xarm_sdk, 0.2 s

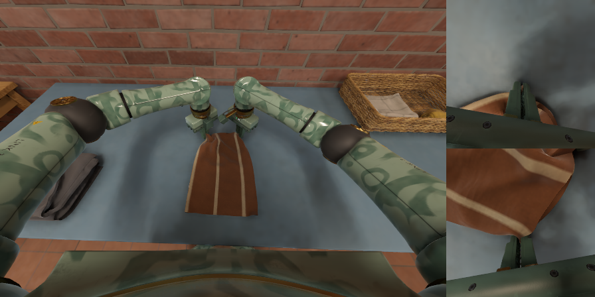R 560 -70 14, -1 0 -100, 71 70 -1, 4. L 556 76 15, -1 0 -100, 68 -74 -1, 3. Base. Head 0 56. Camera 163 0 498, 56 0 -83, 0 -100 0
right.set_servo_cartesian([560.4, -70.4, 13.7, -179.6, -0.3, 134.5])
right.set_gripper_position(32)
left.set_servo_cartesian([556.0, 76.4, 15.3, -179.5, 0.5, 42.7])
left.set_gripper_position(22)
base.move(0.0, 0.0, 0.0)
head.move(0.1, 56.0)

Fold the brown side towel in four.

right.set_servo_cartesian([556.7, -70.5, 33.0, -181.0, 0.4, 137.0])
right.set_gripper_position(51)
left.set_servo_cartesian([552.2, 76.5, 33.6, -181.1, -0.6, 40.2])
left.set_gripper_position(8)
base.move(0.2, -0.1, 0.0)
